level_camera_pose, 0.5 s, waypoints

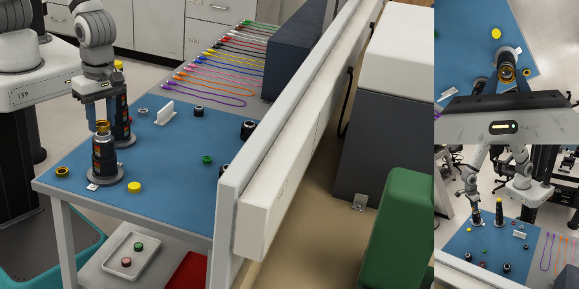R -231 581 1012, 0 100 -1, -74 -1 -67, 37. Base. Camera 732, 3 52 85, 100 -6 0
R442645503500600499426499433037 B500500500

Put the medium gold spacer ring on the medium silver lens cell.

R442649503500600499426499433026
